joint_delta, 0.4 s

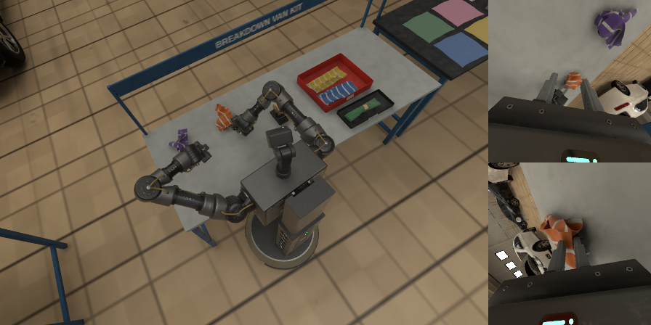R joints 104 3 -125 103 -63 -48 101, 644 -76 36, 82 0 -57, -57 0 -82, 17. L joints 135 45 -114 139 -56 -5 100, 474 201 199, 50 -29 -82, 87 17 47, 45. Torso joints 604. Base. Camera -284 329 1407, 41 -19 -89, -57 -82 -9

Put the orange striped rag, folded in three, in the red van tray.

R500500500503496499505494
